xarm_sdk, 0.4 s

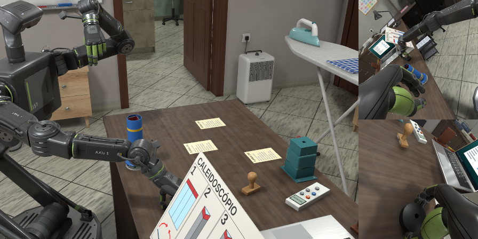R 731 -287 19, -1 0 -100, 100 7 -1, 59, tips 15 7 125, 24 81 126, 6 79 126, -10 40 66, -22 39 60. L 283 108 336, 1 -1 -100, -55 84 -1, 7, tips 15 -36 125, 23 -57 125, 6 -58 126, -10 -40 66, -21 -39 60. Base. Camera 991 -1218 796, -23 87 -44, 97 26 0
right.set_servo_cartesian([730.6, -286.9, 19.2, -179.7, 0.0, 93.7])
right.set_gripper_position(518)
right.move_thumb(15.3, 6.8, 124.9)
right.move_index(23.8, 81.3, 125.6)
right.move_middle(6.2, 79.4, 125.5)
right.move_ring(-9.9, 40.3, 66.4)
right.move_little(-21.7, 39.3, 60.1)
left.set_servo_cartesian([282.8, 107.6, 336.1, -179.4, 0.3, -146.9])
left.set_gripper_position(58)
left.move_thumb(15.3, -36.1, 124.6)
left.move_index(23.4, -57.3, 125.2)
left.move_middle(6.1, -58.1, 125.6)
left.move_ring(-9.6, -40.3, 66.2)
left.move_little(-21.4, -39.2, 59.7)
base.move(0.0, 0.0, 0.0)

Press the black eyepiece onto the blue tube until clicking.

right.set_servo_cartesian([730.6, -286.8, 19.0, -179.7, 0.0, 93.7])
right.set_gripper_position(441)
right.move_thumb(15.3, 13.8, 124.3)
right.move_index(23.4, 72.8, 125.1)
right.move_middle(6.2, 73.7, 124.2)
right.move_ring(-10.0, 40.3, 65.5)
right.move_little(-21.1, 39.3, 59.2)
left.set_servo_cartesian([282.8, 107.5, 336.1, -179.4, 0.3, -146.9])
left.set_gripper_position(55)
left.move_thumb(15.3, -36.0, 124.6)
left.move_index(23.4, -56.9, 125.3)
left.move_middle(6.0, -57.3, 124.8)
left.move_ring(-9.6, -40.3, 66.4)
left.move_little(-20.9, -39.2, 58.9)
base.move(0.1, -0.2, 0.0)
